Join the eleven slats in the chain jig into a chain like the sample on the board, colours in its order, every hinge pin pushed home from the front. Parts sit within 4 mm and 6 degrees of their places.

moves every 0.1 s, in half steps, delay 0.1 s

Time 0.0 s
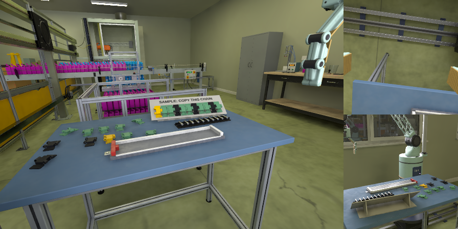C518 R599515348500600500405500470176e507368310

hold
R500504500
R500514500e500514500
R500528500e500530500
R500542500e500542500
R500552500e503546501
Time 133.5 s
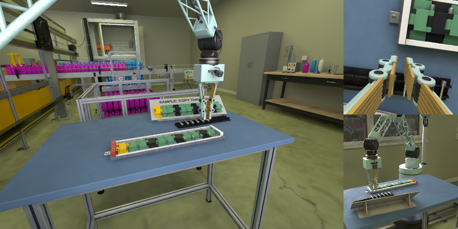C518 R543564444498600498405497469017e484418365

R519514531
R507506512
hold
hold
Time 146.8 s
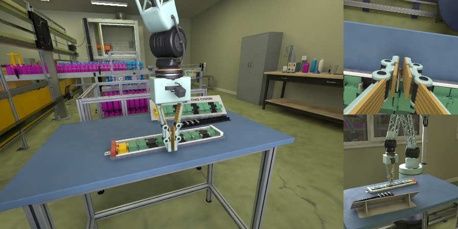C518 R497571383500600499405500470009e459387334

R488500533
R489502535
R490500532
R492500527
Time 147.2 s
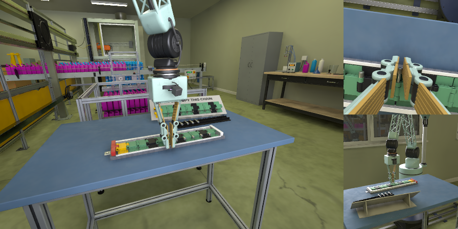C518 R495571389501600499405500470009e458388336

R494500518
R497500508
R499500503503500501500
hold
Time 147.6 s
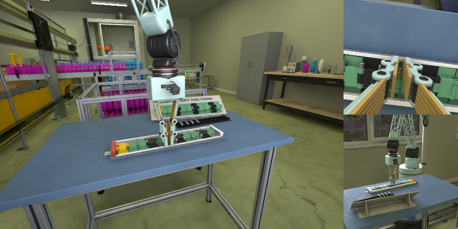C518 R494571393501600499405500470009e458389338

hold
R501500502500500500514
R500500500500500500507
R500500500
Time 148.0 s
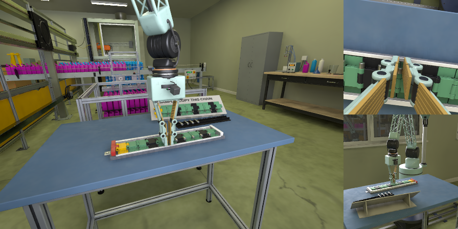C518 R494571393500600500405500470009e458389338

hold
hold
hold
hold
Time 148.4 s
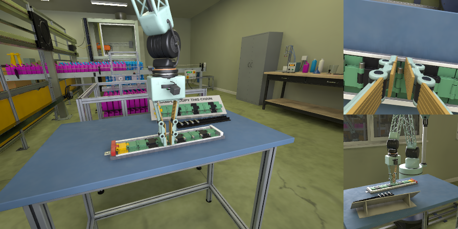C518 R494571393500600500405500470017e458389338

hold
R501486497
R501470497
R504458505
R513462521
